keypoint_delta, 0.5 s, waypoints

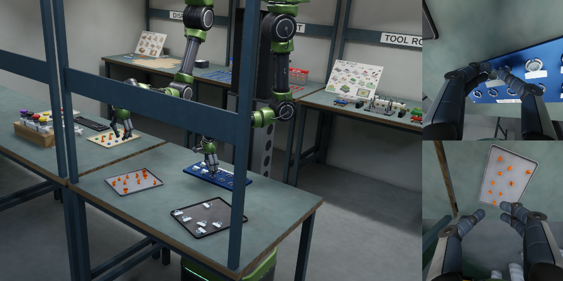R -375 678 1718, 0 100 0, 85 0 -52, 26, tips 0 -22 145, 12 21 147, -12 21 147. L 37 847 1739, 16 96 -23, -38 27 88, 12, tips 0 16 145, 12 -11 145, -12 -14 147. Base. Camera 1727, 2 37 93, 100 -4 0

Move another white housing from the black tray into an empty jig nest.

R500500500496500502504500498t500500500i500500500m500500500 L491510520511498493506504516t500498499i500500500m500505498 B500500500
